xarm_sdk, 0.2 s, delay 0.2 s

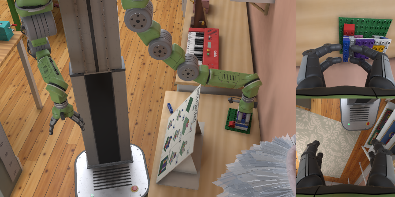R 158 -165 876, 1 -1 -100, 0 100 -1, 126, tips 18 -74 147, 18 74 147, -18 74 147, -18 -74 147. L 189 701 787, 0 0 -100, -90 45 0, 18, tips 17 18 129, 18 -17 130, -18 -17 129, -18 18 130. Base. Camera 1345 41 2109, -72 11 -68, 17 99 -2
right.set_servo_cartesian([158.1, -165.1, 876.0, -179.7, 0.3, 179.8])
right.set_gripper_position(850)
right.move_thumb(18.4, -73.9, 146.7)
right.move_index(18.4, 73.7, 146.7)
right.move_middle(-18.4, 73.7, 146.7)
right.move_ring(-18.4, -73.7, 146.7)
left.set_servo_cartesian([189.3, 700.6, 786.9, 179.9, -0.3, -116.5])
left.set_gripper_position(122)
left.move_thumb(16.9, 17.6, 129.5)
left.move_index(18.4, -16.6, 129.9)
left.move_middle(-18.4, -16.8, 129.3)
left.move_ring(-18.4, 17.9, 129.8)
base.move(0.0, 0.0, 0.0)

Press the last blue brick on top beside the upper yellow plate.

right.set_servo_cartesian([158.0, -165.3, 875.8, -179.7, 0.4, 179.8])
right.move_thumb(18.4, -73.8, 146.7)
right.move_ring(-18.4, -73.6, 146.7)
left.set_servo_cartesian([189.5, 701.0, 804.5, 180.0, 0.2, -114.6])
left.set_gripper_position(161)
left.move_thumb(17.9, 19.6, 130.5)
left.move_index(18.4, -20.1, 131.0)
left.move_middle(-18.4, -19.8, 130.3)
left.move_ring(-18.4, 19.9, 130.8)
base.move(0.1, -0.1, 0.0)
